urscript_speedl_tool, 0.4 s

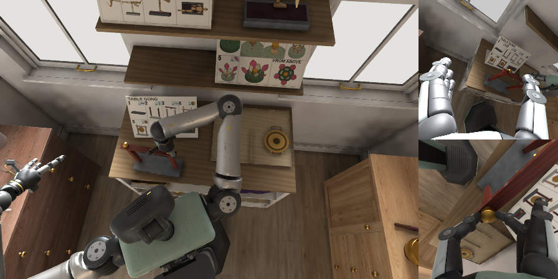R -210 1160 432, -1 100 0, -65 -1 76, 24, tips 0 -21 144, 23 87 141, 0 20 146, -23 79 145. L -677 974 315, 20 58 79, 91 -42 8, 126, tips 0 76 145, 23 -74 147, 0 -74 147, -23 -74 147. Base. Camera 1479, 0 92 39, 100 0 0

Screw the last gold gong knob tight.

speedl(in_tool([0.000, 0.000, 0.000, 0.00, 0.00, 0.00]), a=5) # right
rq_move(194) # right
set_thumb([0.000, -0.018, 0.003]) # right
set_index([0.000, -0.003, 0.001]) # right
set_middle([0.000, 0.025, 0.005]) # right
set_ring([0.000, 0.003, -0.002]) # right
speedl(in_tool([0.000, 0.000, 0.000, 0.00, 0.00, 0.00]), a=5) # left
rq_move(0) # left
set_thumb([0.000, 0.000, 0.000]) # left
set_index([0.000, 0.000, 0.000]) # left
set_middle([0.000, 0.000, 0.000]) # left
set_ring([0.000, 0.000, 0.000]) # left
set_base([0.000, 0.000, 0.000])
